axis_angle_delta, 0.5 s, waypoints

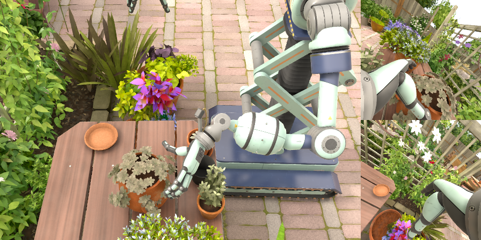R 585 93 1025, 0 0 -100, 100 0 0, 96, tips 15 -12 123, 21 106 124, 4 106 125, -13 107 122. L 520 559 804, 91 8 -41, 11 -99 4, 96, tips 15 36 106, 21 -130 107, 4 -131 108, -13 -131 105. Camera 446 1098 1738, 2 -61 -79, -100 -4 0

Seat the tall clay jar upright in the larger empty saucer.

right position: 0.0 0.0 0.0
left position: 0.9 0.2 -1.1; rotation: 0.00 0.39 -0.92 7.6; thumb: 0.0 0.0 0.0; index: 0.0 0.0 0.0; middle: 0.0 0.0 0.0; ring: 0.0 0.0 0.1
